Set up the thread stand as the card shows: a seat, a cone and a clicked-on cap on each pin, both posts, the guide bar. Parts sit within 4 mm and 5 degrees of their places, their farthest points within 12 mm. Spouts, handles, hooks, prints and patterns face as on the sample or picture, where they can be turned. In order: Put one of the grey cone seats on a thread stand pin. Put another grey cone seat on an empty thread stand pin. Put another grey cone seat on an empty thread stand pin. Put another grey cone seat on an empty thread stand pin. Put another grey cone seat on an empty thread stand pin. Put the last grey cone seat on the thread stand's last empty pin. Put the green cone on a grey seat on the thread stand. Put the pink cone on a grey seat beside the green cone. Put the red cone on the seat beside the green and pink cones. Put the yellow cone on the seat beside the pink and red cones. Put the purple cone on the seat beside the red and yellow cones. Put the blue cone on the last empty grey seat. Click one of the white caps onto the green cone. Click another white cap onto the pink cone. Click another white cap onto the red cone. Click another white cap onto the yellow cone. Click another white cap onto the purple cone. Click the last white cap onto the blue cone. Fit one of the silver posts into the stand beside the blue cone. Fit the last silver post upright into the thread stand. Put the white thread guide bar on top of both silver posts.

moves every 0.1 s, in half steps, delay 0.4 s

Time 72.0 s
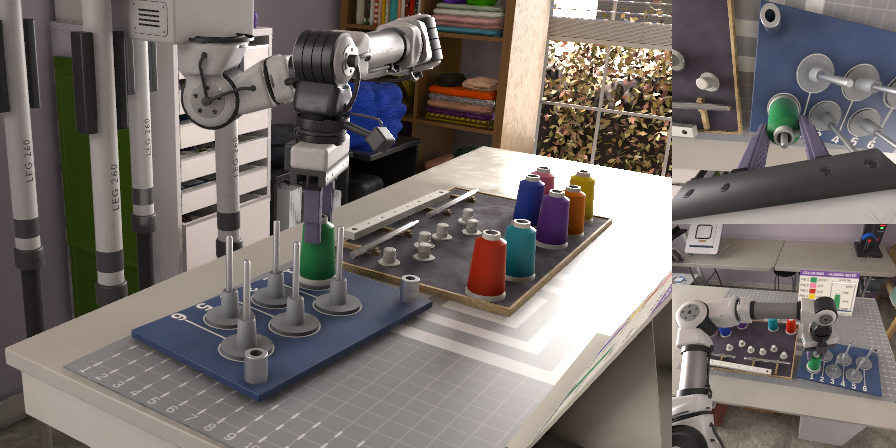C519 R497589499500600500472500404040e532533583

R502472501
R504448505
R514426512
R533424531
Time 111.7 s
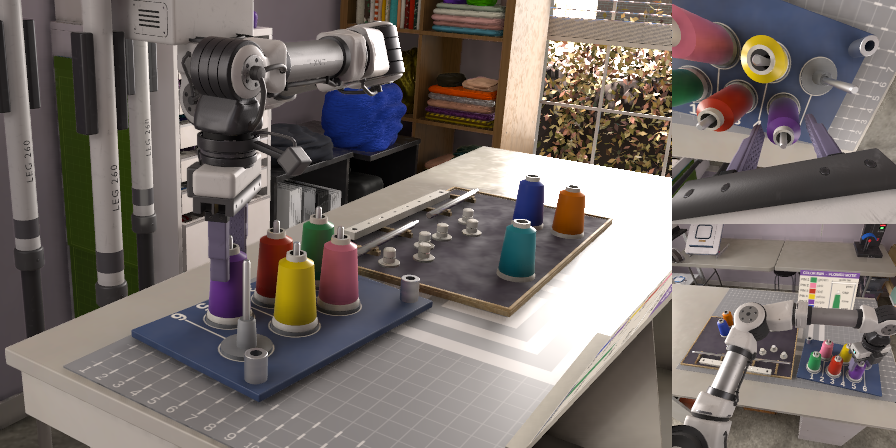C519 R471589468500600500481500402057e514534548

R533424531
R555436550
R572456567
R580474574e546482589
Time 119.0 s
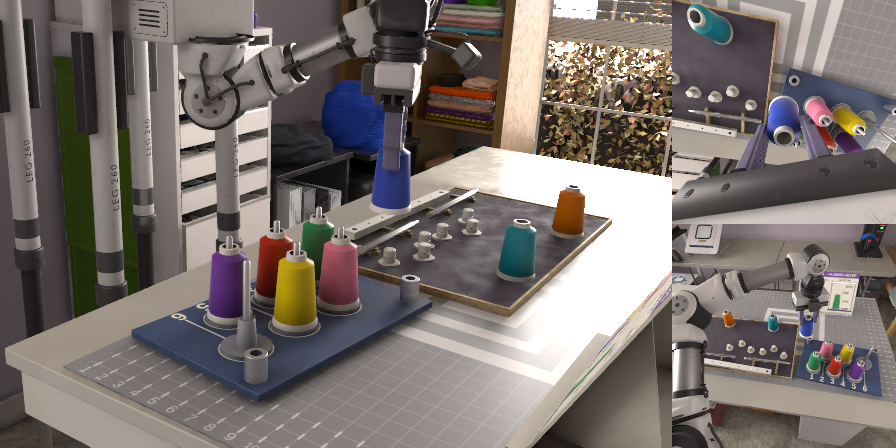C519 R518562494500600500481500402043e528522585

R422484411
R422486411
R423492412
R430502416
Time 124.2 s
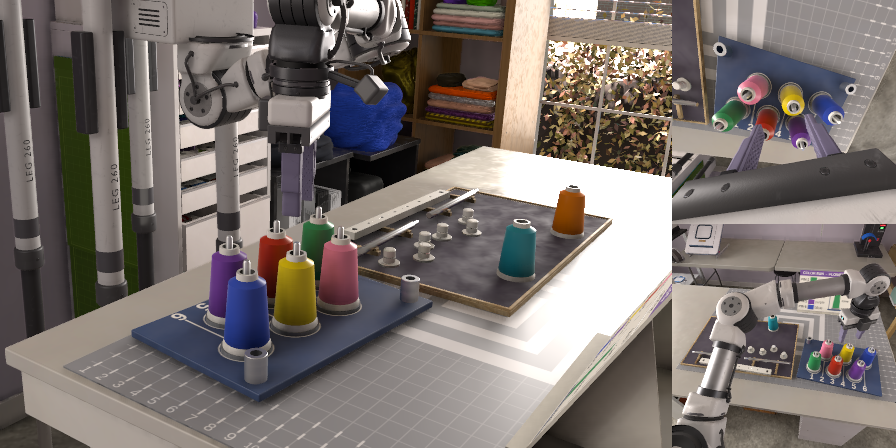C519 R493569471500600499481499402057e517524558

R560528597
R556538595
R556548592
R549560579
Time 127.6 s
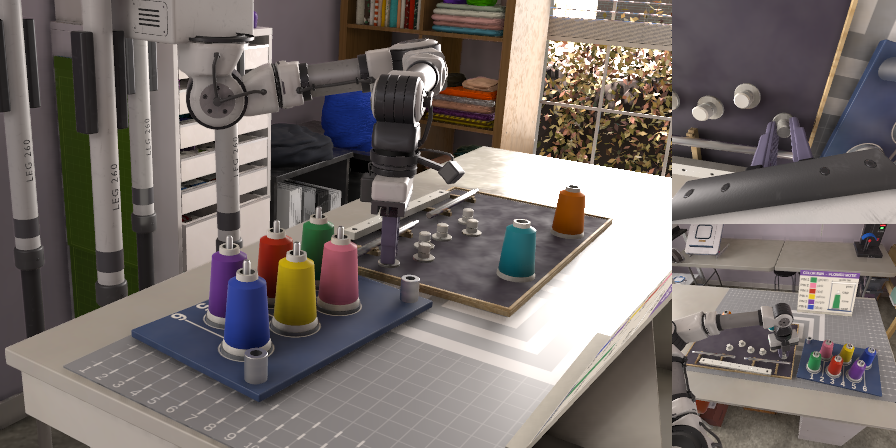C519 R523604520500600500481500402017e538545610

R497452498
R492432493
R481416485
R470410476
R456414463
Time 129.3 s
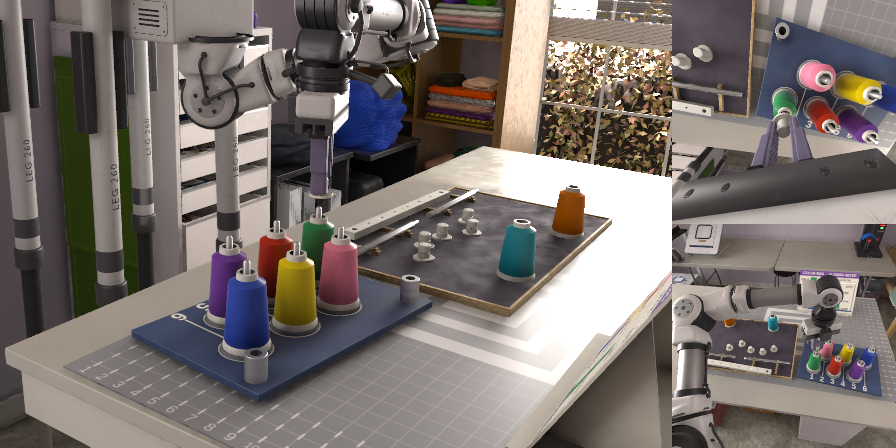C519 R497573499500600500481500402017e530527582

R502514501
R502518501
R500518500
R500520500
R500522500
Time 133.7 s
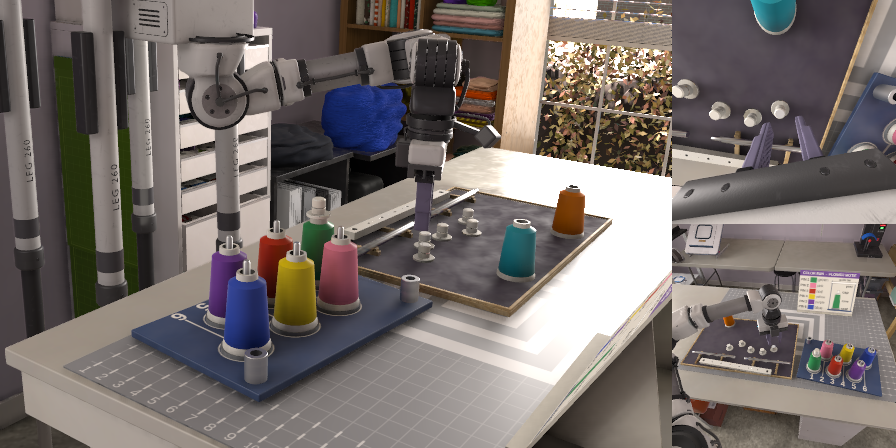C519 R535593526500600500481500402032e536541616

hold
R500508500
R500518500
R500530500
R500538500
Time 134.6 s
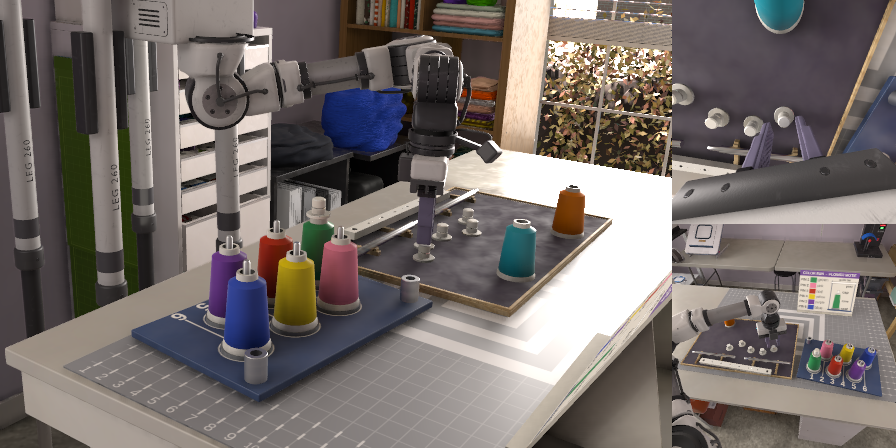C519 R536599527500600500481500402032e537545617

hold
R500500500498500499468
hold
hold
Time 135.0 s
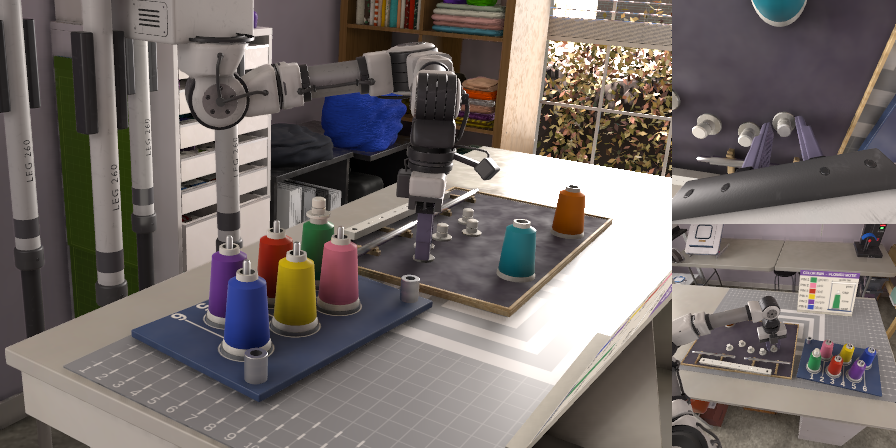C519 R536604527500600500481500402032e537547618

hold
hold
hold
R500498500
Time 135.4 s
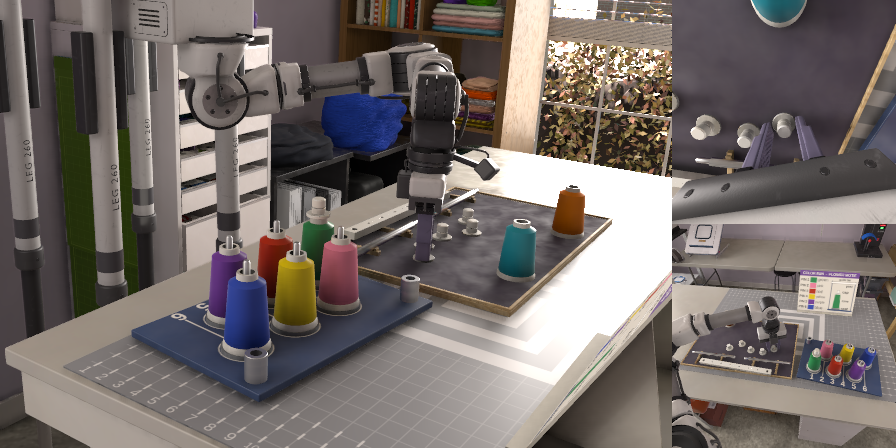C519 R536604527500600500481500402028e537547618

R498488499
R498472496
R490450485
R481432473
R468424452
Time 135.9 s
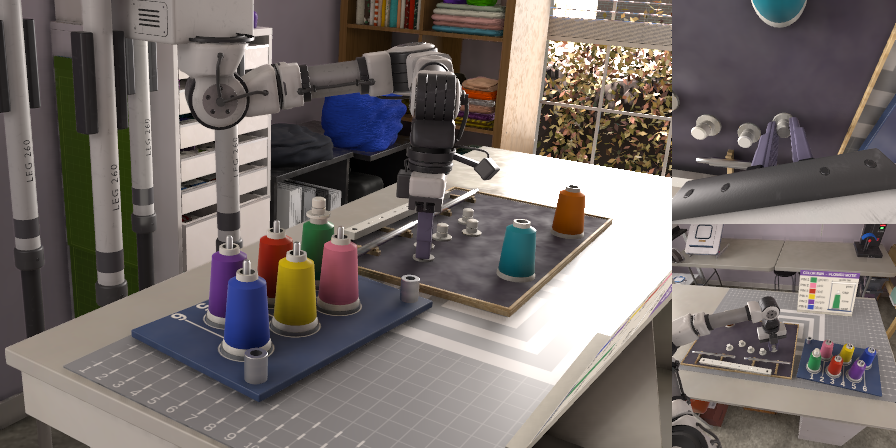C519 R536604527500600500481500402017e537547618

R456428436
R448438422
R444448417
R443456414
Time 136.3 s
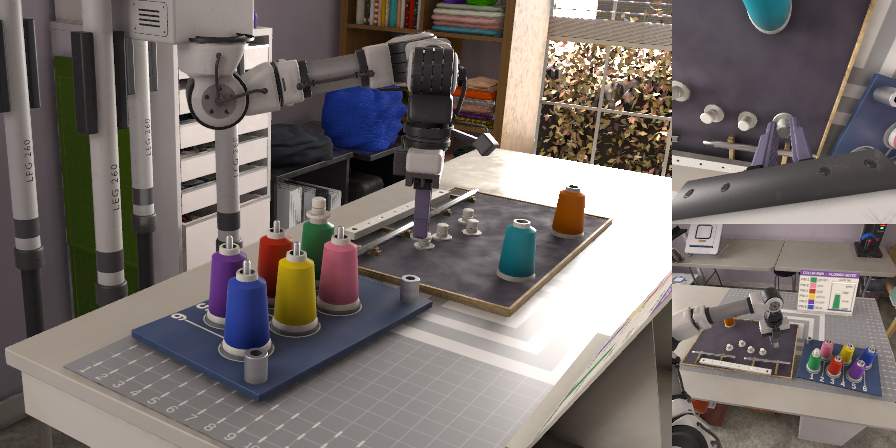C519 R533593523500600500481500402017e537542615

R441460413
R441466411
R441470411
R444476417
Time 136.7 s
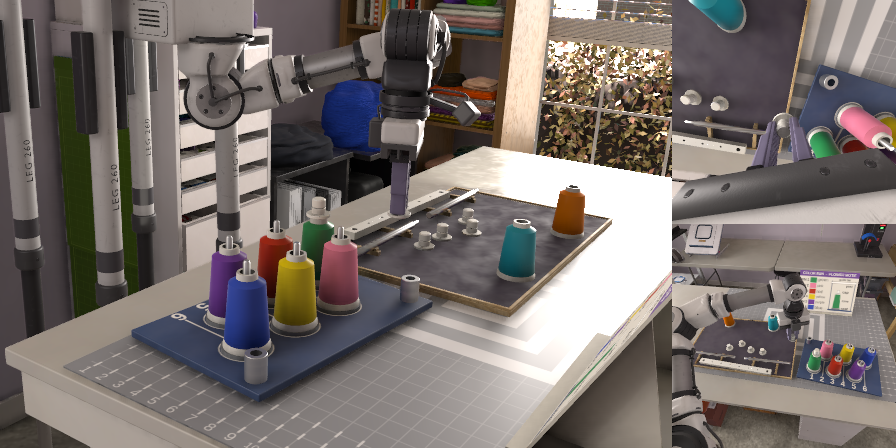C519 R523581507500600500481500402017e535535599

R450482426
R465496448
R480506470
R494508487
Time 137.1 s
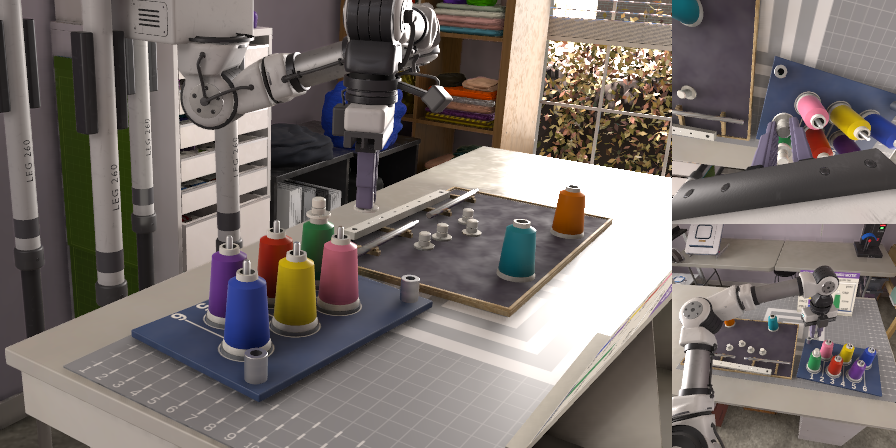C519 R510574489500600500481500402017e530530579

hold
hold
hold
R499506502
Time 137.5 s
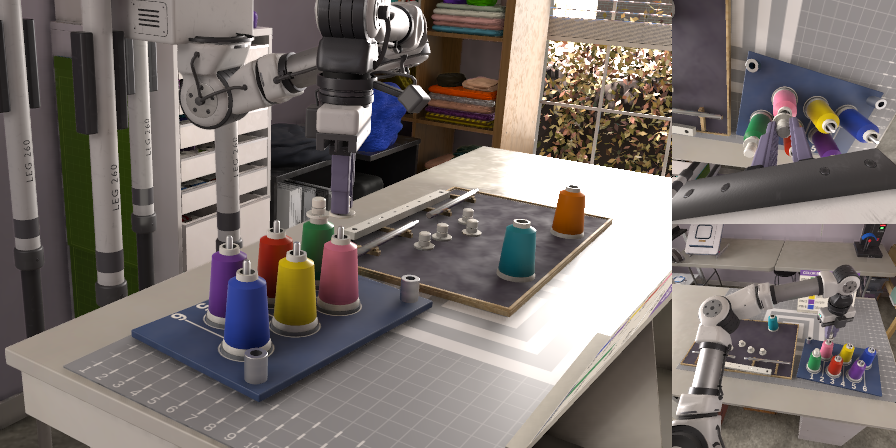C519 R504573480501600500481500402017e525529567

R499514502
R499518502
R499518502
R500520500
R500522500
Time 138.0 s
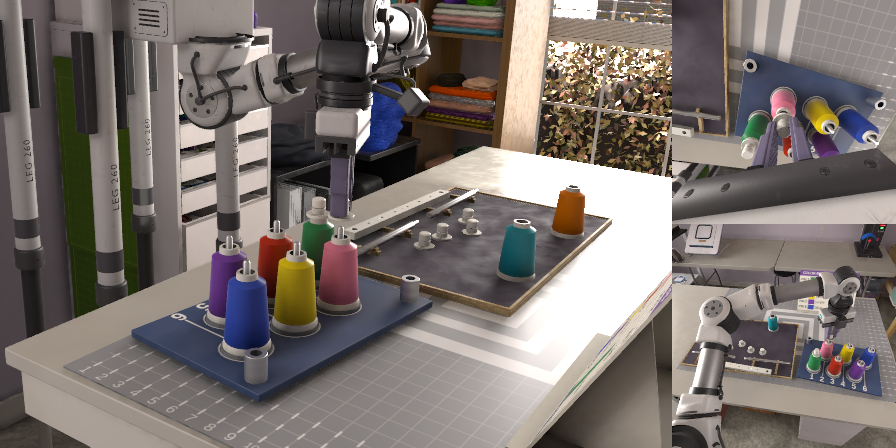C519 R504574480500600500481500402017e525530567

R500524500
R500524500
R500524500
R500530500
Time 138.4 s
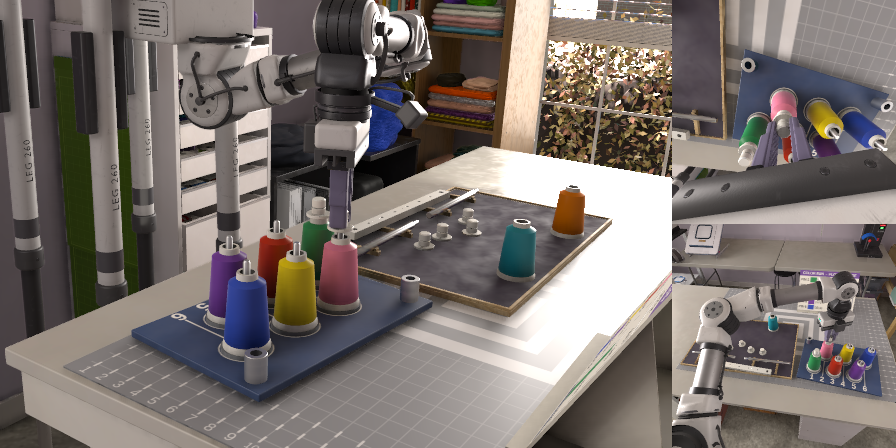C519 R504578480501600500481500402017e526532567

R500528500
hold
hold
R500520500
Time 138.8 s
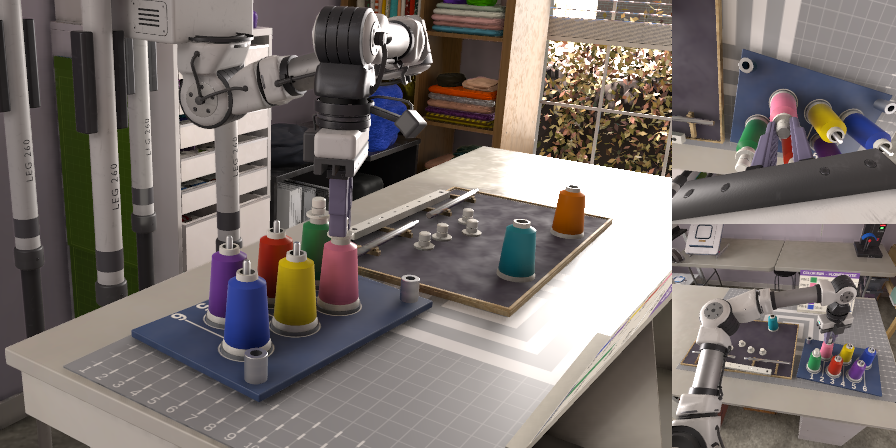C519 R504580480501600499481499402018e526533567

R500512500
R500506500
R500498500
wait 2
R500496500499500502515
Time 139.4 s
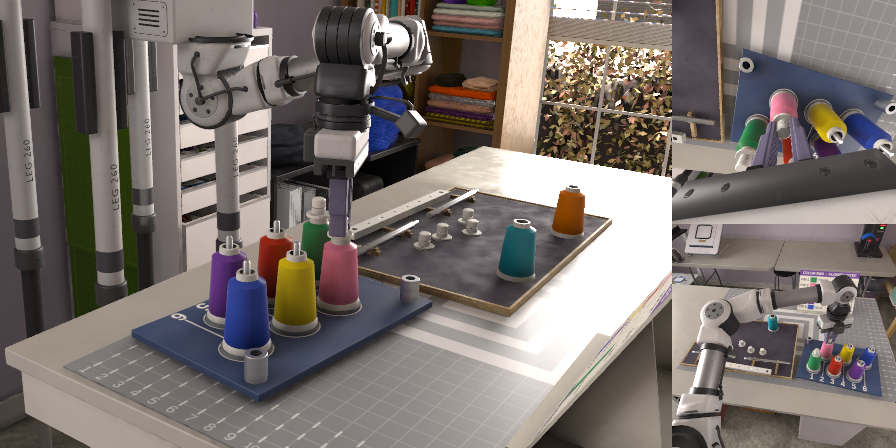C519 R504580480501600500481500402017e526533567

hold
hold
R500498500500500500500
R500500500
R500490500
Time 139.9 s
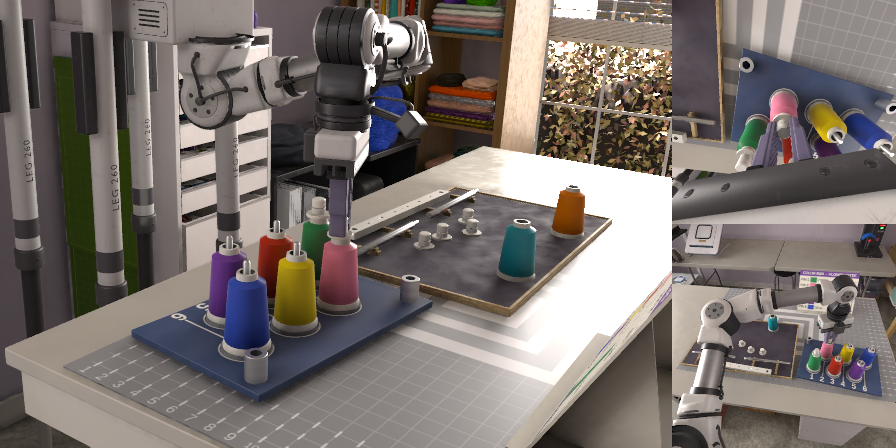C519 R504580480500600500481500402017e526533567

R500476500
R499460502
R502452508
R513460526
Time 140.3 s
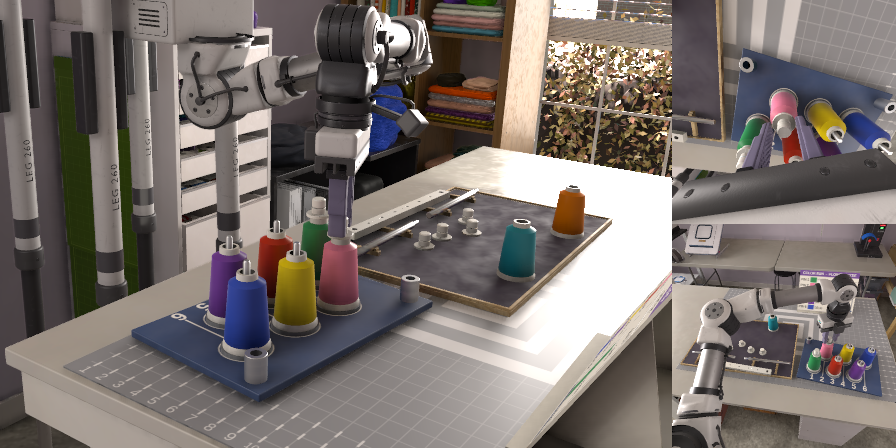C519 R504580480500600500481500402032e526533567

R527478545
R539502569
R547518582
R550532589
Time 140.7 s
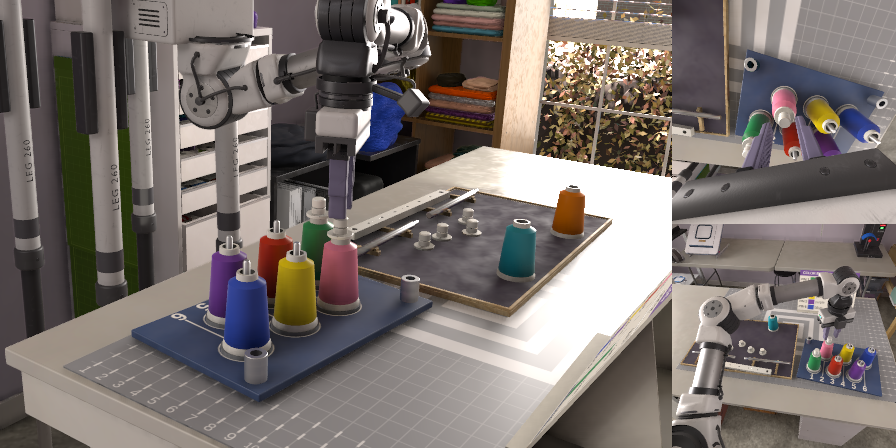C519 R504573480500600500481500402032e525530567

R550538589
R549542588
R549542588
R549544588
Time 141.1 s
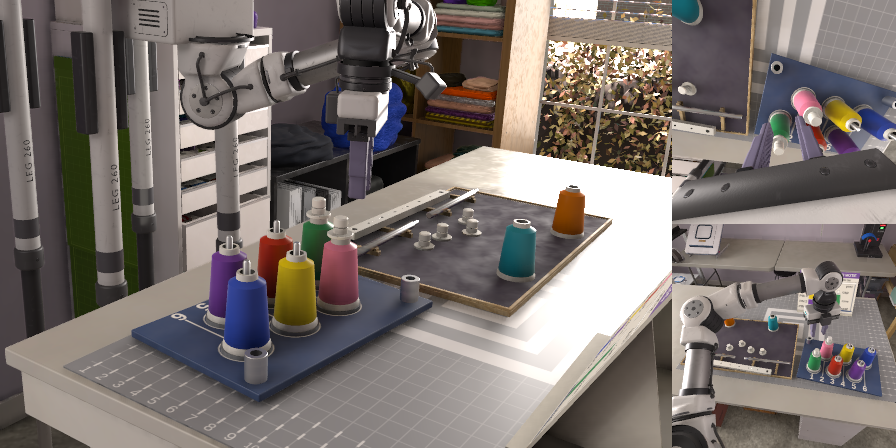C519 R511571493500600500481500402032e530529580

R549544588e505522593
R549544588
R548544585
R543542578
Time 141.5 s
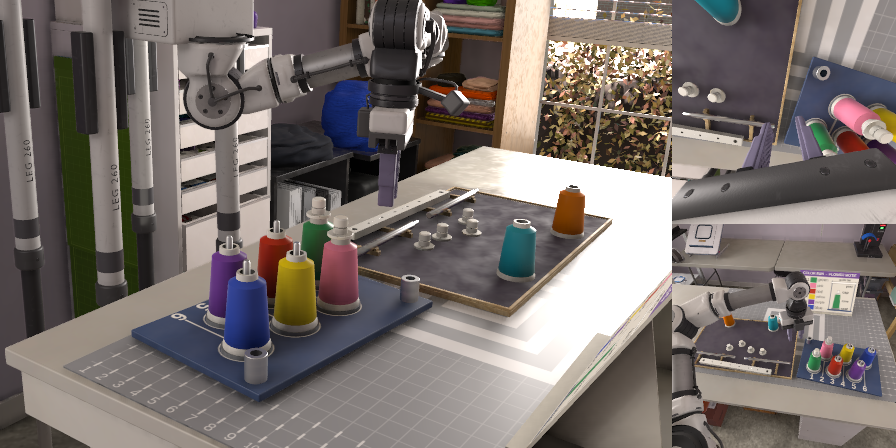C519 R521580511500600499481499402032e535534600

R537540568
R526532547501500498500
R515522527
R506510510
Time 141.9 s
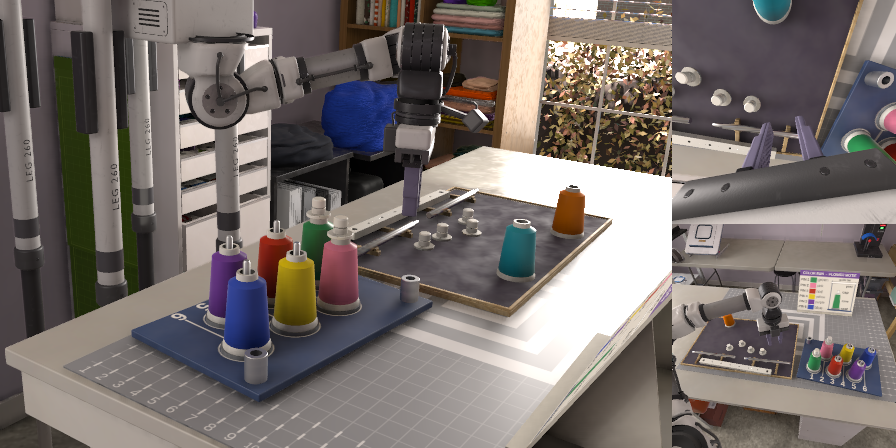C519 R531589529500600499481499402032e535540619

hold
hold
R502508501
R502518501
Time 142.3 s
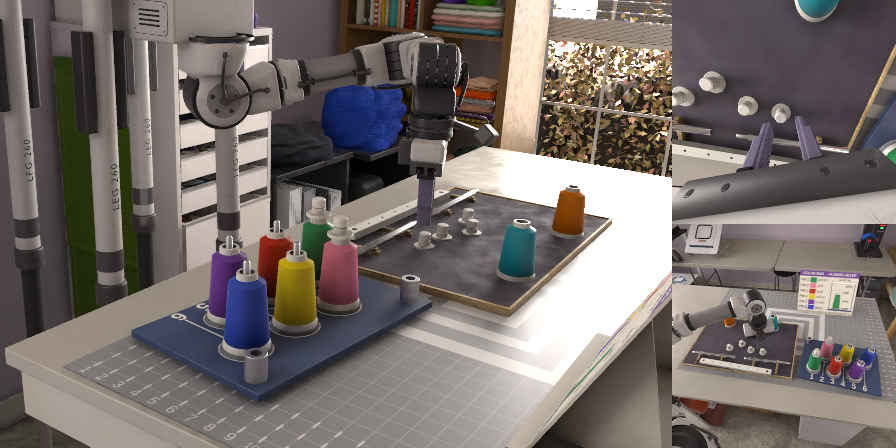C519 R537595539500600500481500402032e534544630

R502530501
R500538500
R501534498
R500524500
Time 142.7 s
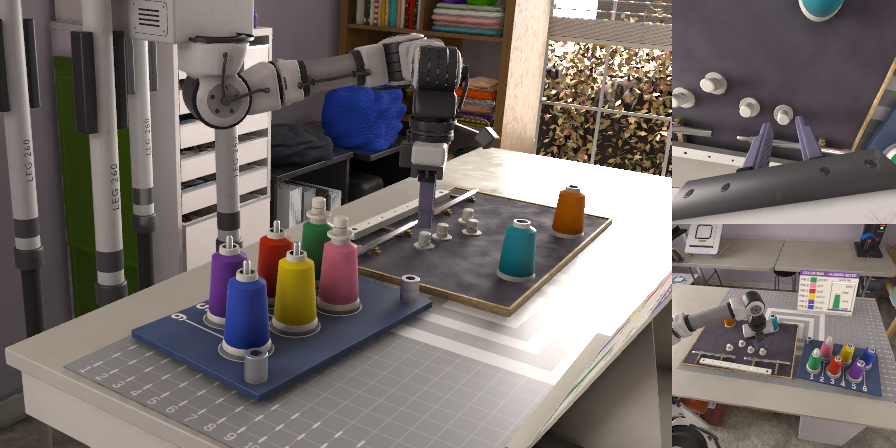C519 R538597540500600500481500402032e534544630

R500510500
R500504500
hold
R500500500500500500468
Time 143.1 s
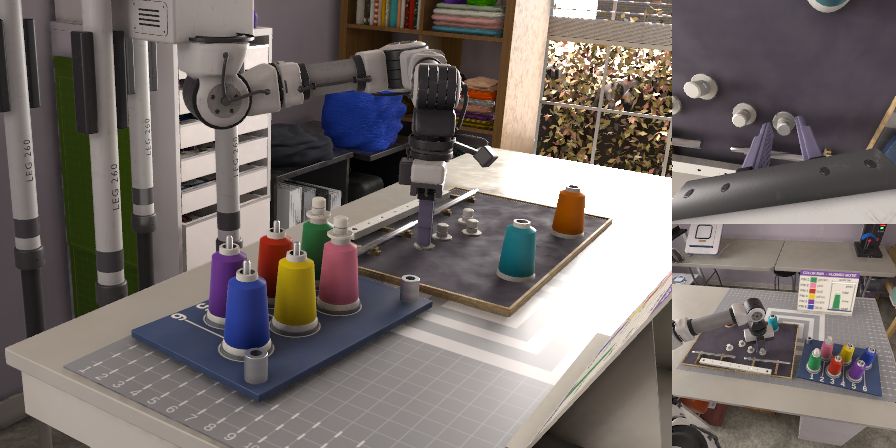C519 R538603539500600500481500402032e534548630

hold
hold
hold
hold
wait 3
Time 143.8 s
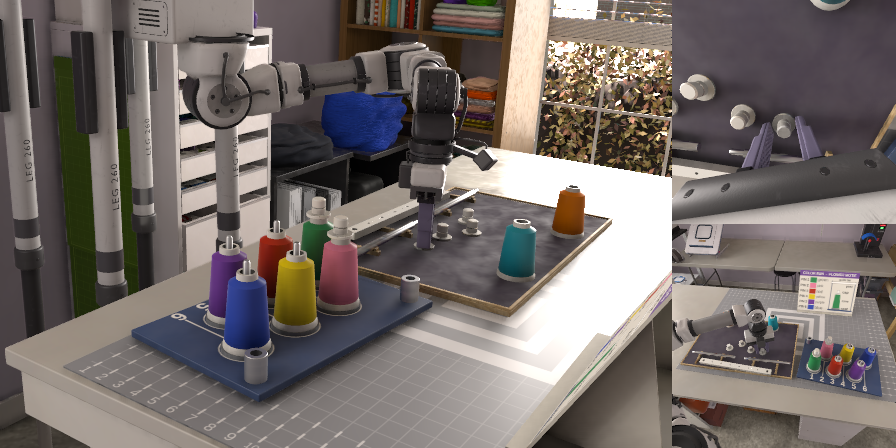C519 R538604540500600500481500402032e534548630

R500494500
R498482499
R493458492
R483434481
R469420466
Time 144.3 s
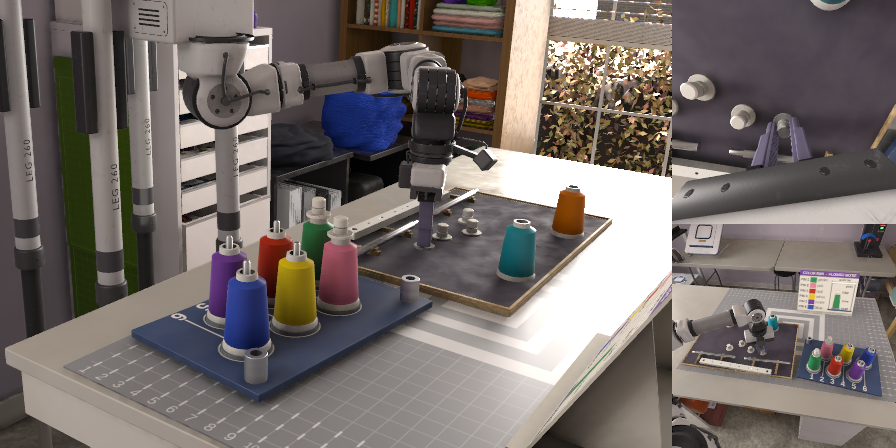C519 R538604540500600500481500402017e534548630

R453418450
R440426436
R432438429
R428448424
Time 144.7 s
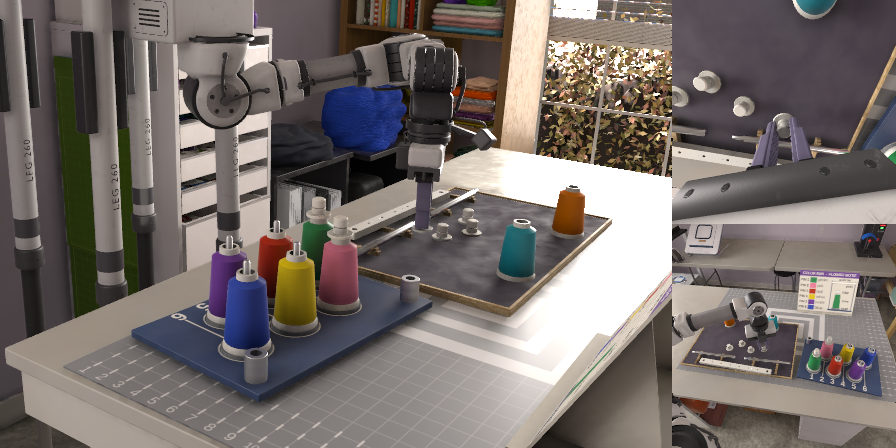C519 R535594537500600500481500402017e534544628

R426456421
R425460418
R424462420
R424464420
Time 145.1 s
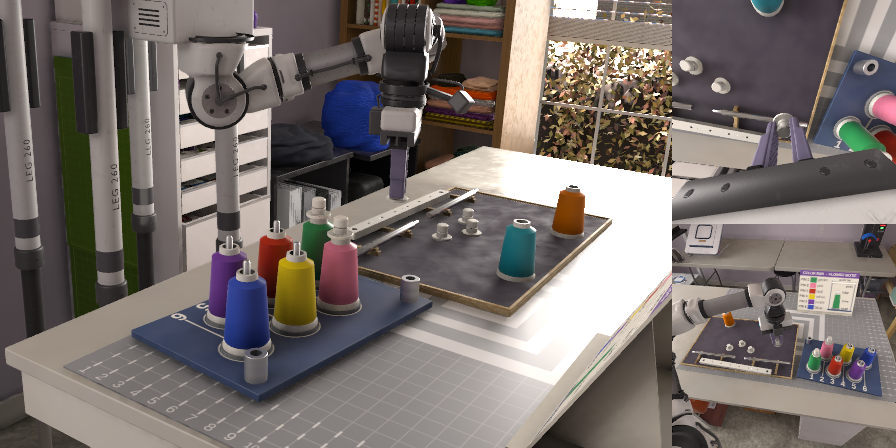C519 R523580524501600500481500402017e535535615

R422466419499500502500
R423472417
R421480416
R427498422
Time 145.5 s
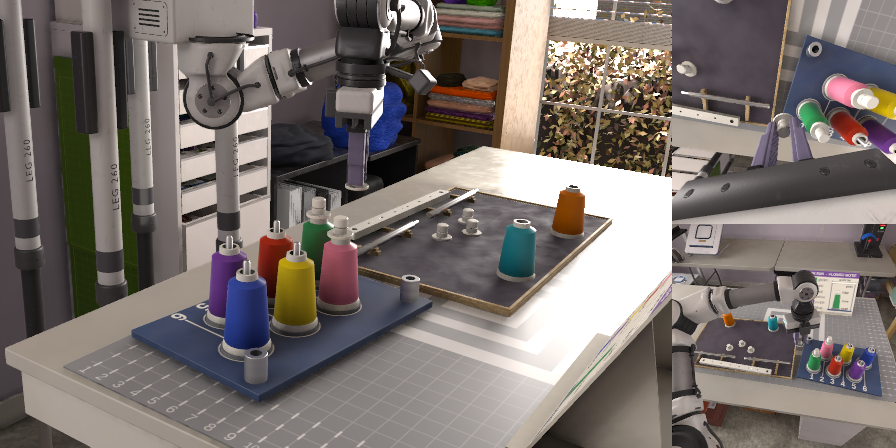C519 R508571508501600500481501402017e533528596

R438520435
R459534456
R481536477
R495526493
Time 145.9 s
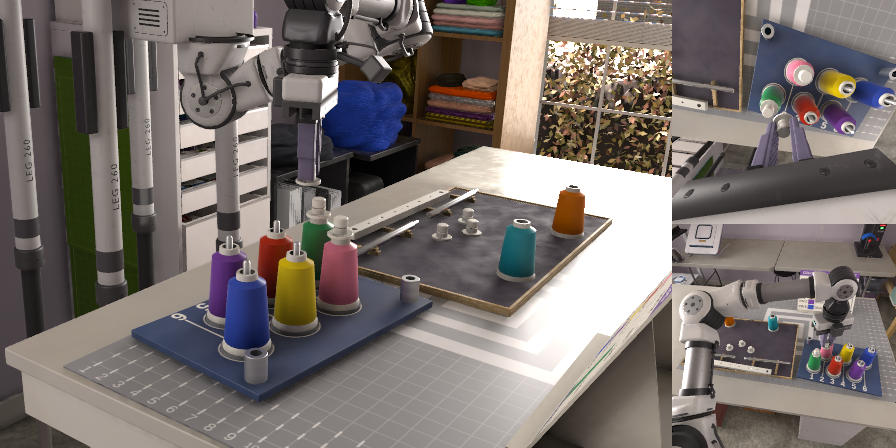C519 R491566491500600500481500402017e526523576

hold
R500502500
hold
hold
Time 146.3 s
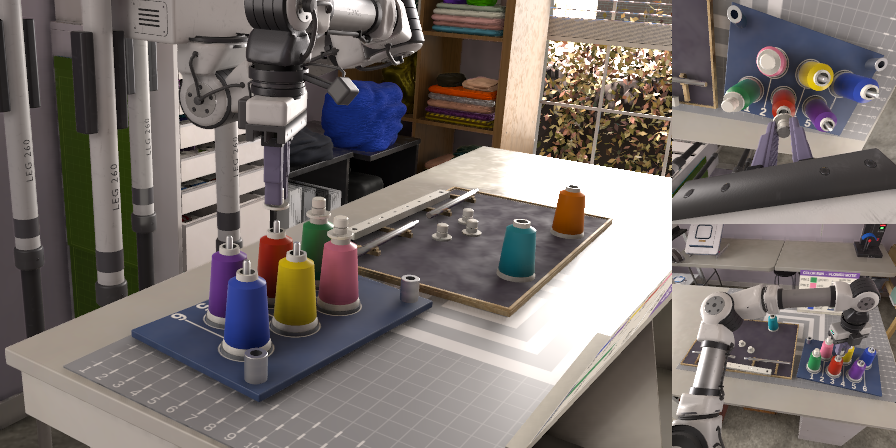C519 R484573483500600500481500402017e522525565

R502506501
R501514503
R501518503
R502518501
R502518501
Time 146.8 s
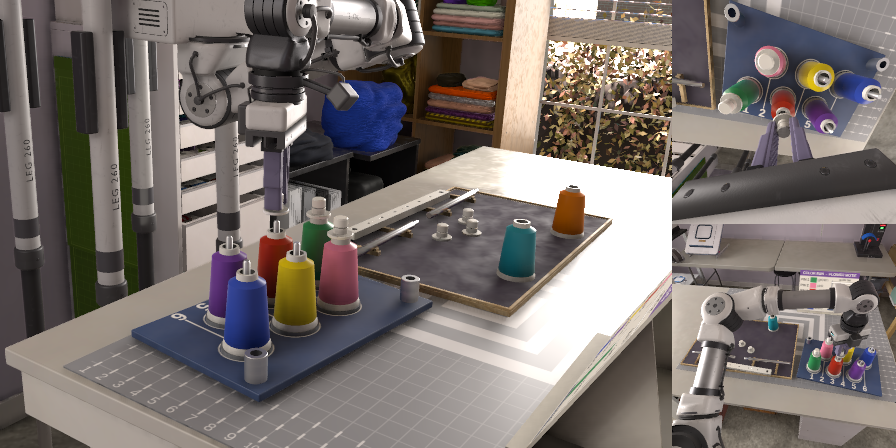C519 R484573483500600500481500402017e522526564

R500520500
R500522500
R500524500
R500526500
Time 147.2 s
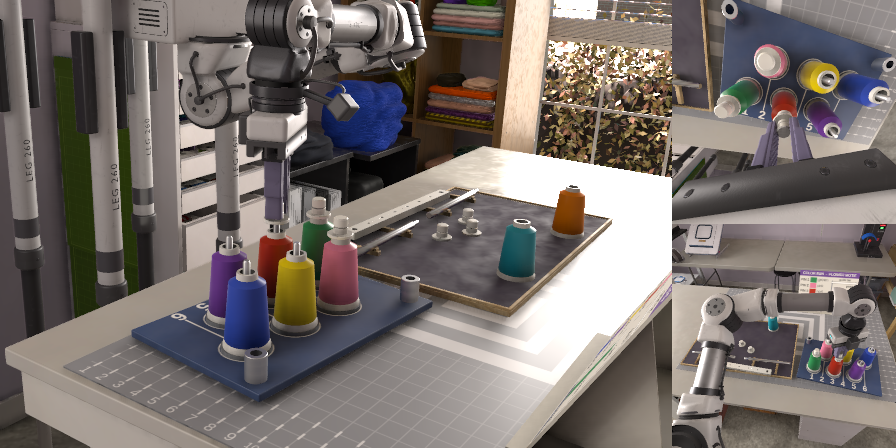C519 R484577483500600500481500402017e523527565

R500532500
R501526498
hold
hold
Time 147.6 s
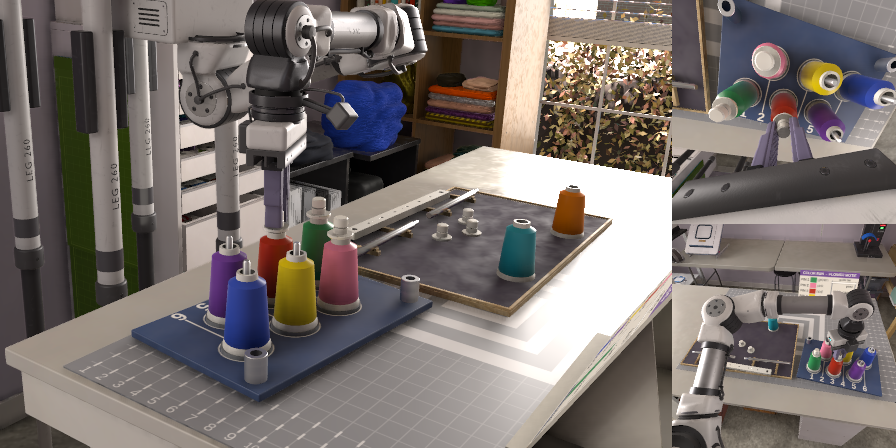C519 R484580483500600499481499402017e524529565

R501520498
R500512500
R500504500
R500498500
hold
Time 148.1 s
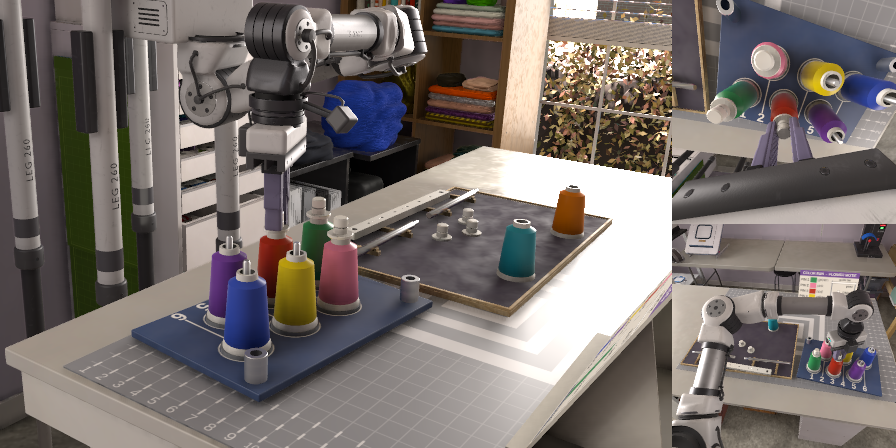C519 R484580483500600500481500402017e524529564

hold
R500498500500500500515
hold
hold
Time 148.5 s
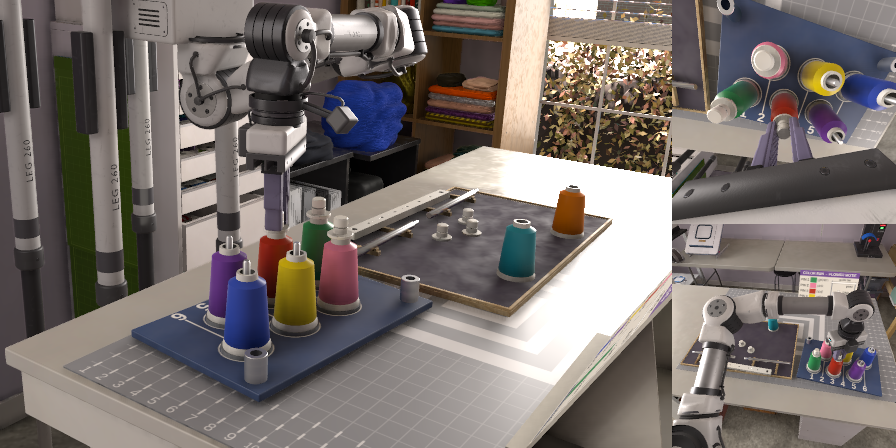C519 R484580483500600500481500402017e523529564

hold
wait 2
R500492500
R502480501
R506460506
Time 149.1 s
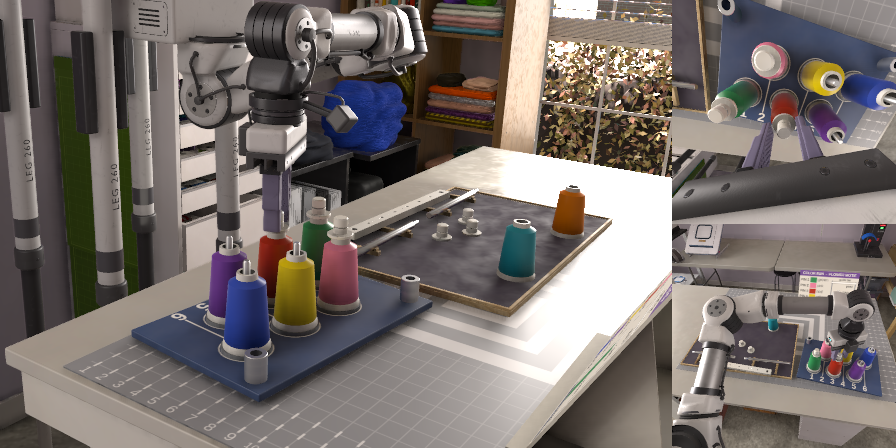C519 R484580483500600500481500402032e523529564

R513438514
R525434528
R540452546e514476556
R558484563
R569512577
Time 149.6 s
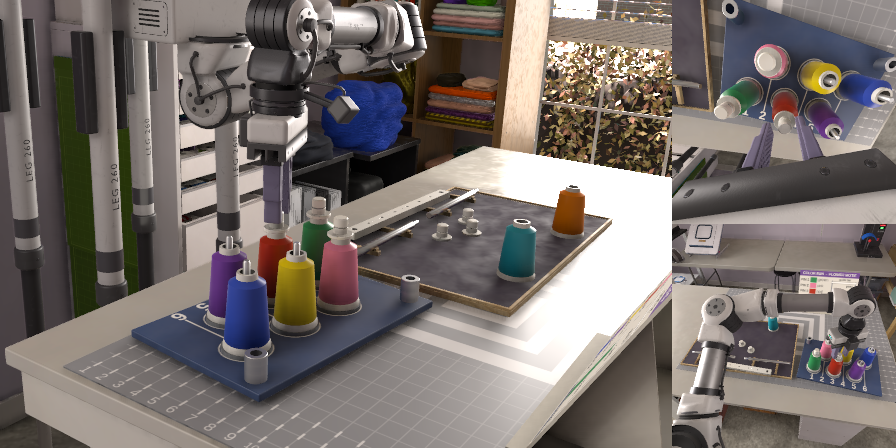C519 R485576484500600500481500402032e523527565

R575528582
R576534585
R576534585
R576536585
